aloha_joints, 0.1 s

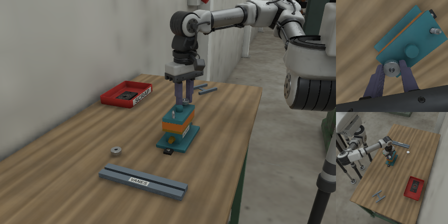R joints 80 109 -76 132 -67 87 84, 571 -55 989, 0 0 -100, 50 86 0, 29. Torso joints 611. Base. Camera 321 667 1316, 35 -83 -43, -92 -38 -2
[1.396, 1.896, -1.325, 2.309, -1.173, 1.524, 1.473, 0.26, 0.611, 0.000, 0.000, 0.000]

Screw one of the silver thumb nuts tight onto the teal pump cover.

[1.401, 1.907, -1.328, 2.310, -1.162, 1.515, 1.997, 0.00, 0.611, 0.000, 0.000, 0.000]
